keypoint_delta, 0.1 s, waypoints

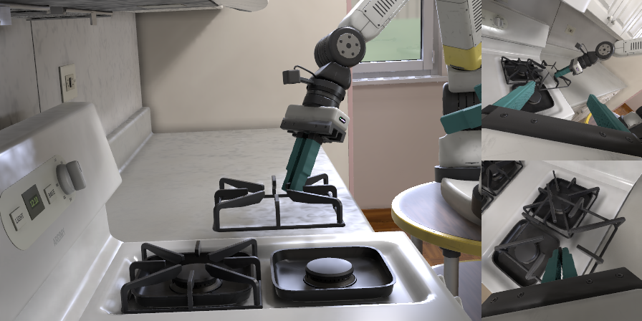R 78 278 1110, -37 85 -36, -70 0 72, 6. L 307 124 898, -66 35 66, 62 -24 75, 110. Camera 1307, -1 20 98, 100 5 0

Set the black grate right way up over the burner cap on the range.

R547504439495502510505502502 L500500500499500500499500500
